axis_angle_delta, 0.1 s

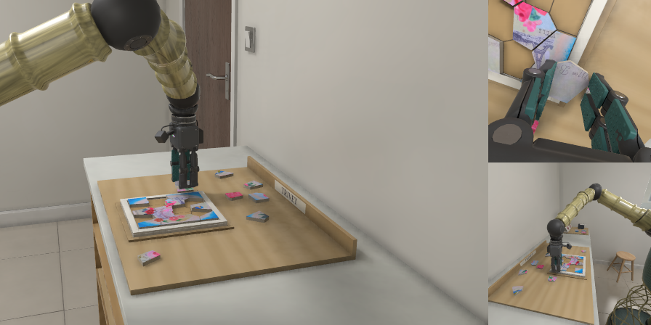R 715 28 872, 0 1 -100, -9 100 1, 44. Camera 365 -1326 1342, 34 89 -29, 94 -35 2

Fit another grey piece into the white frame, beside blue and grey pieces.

position: 0.4 -5.3 -0.6; rotation: -0.21 -0.02 0.98 2.3; gripper: 4.0
